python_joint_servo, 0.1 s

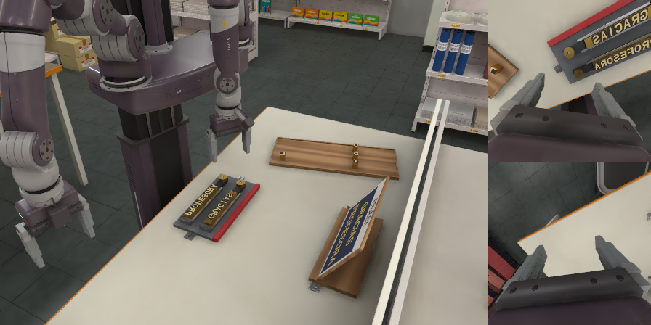R joints 55 53 -8 111 0 24 -55, 293 -521 173, -1 1 -100, 0 100 1, 94. L joints -48 23 52 105 -85 0 -67, 237 -8 114, 1 0 -100, -35 -94 0, 92. Torso joints 878. Base. Camera 945 -686 751, -57 59 -57, 73 69 -2
right.servo_j([0.957, 0.933, -0.134, 1.931, -0.001, 0.420, -0.956])
right.gripper.move(0.094)
left.servo_j([-0.835, 0.395, 0.901, 1.836, -1.490, 0.001, -1.176])
left.gripper.move(0.092)
torso.move(0.878)
base.move(0.000, 0.000, 0.000)

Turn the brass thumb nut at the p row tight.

left.servo_j([-0.759, 0.392, 0.782, 1.966, -1.465, 0.006, -1.155])
left.gripper.move(0.094)
